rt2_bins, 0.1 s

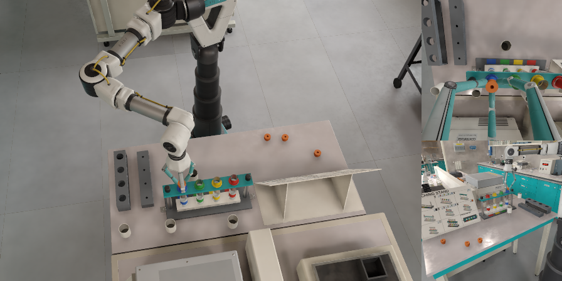R 569 -383 200, 3 2 -100, 70 71 3, 24, tips 0 -18 199, 16 9 199, -16 10 199. Base. Camera 1297 -629 1624, -50 25 -83, 44 90 1

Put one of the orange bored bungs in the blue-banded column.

0 128 128 128 128 128 128 242 128 128 128 128 128 128 128 128 128 128 128 128
